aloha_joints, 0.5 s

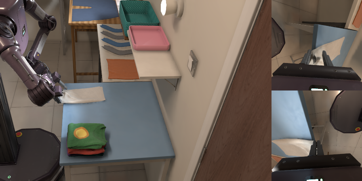R joints 46 37 -114 111 -11 -54 36, 272 -30 21, 31 24 -92, -95 8 -29, 2. L joints 32 32 -125 103 67 -60 -30, 287 82 18, 64 -6 -76, 77 4 64, 39. Torso joints 829. Base. Camera 440 -1365 1203, 17 76 -63, 99 -14 9
[0.551, 0.557, -2.189, 1.792, 1.168, -1.054, -0.525, 0.35, 0.805, 0.648, -1.998, 1.945, -0.191, -0.937, 0.622, 0.02, 0.829, 0.000, 0.000, 0.000]

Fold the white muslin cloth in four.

[0.523, 0.563, -2.169, 1.801, 1.195, -1.043, -0.568, 0.22, 0.806, 0.649, -1.997, 1.948, -0.193, -0.939, 0.623, 0.03, 0.828, 0.000, 0.000, 0.000]
